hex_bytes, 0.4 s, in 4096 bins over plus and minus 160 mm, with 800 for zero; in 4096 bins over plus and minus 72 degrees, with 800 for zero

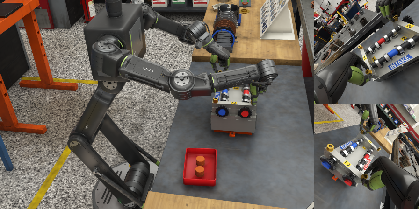R 322 855 1224, 0 100 1, 6 -1 100, 5, tips 15 32 124, 16 60 125, 6 44 74, -10 40 65, -21 39 60. L 224 856 1467, 0 100 -1, -98 0 22, 4, tips 15 -33 124, 16 -61 125, 7 -43 74, -10 -40 65, -21 -39 59. Base. Camera 1026, -4 57 82, 100 7 0

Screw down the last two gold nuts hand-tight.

8108017FD80480AA63FFF8148907C482777D7B18018017DE8008007DF80A80D7E180280F8017F27FD9EBFFF82E70F7678358E476E8007FE7D38018017D380D7F47D9800800800
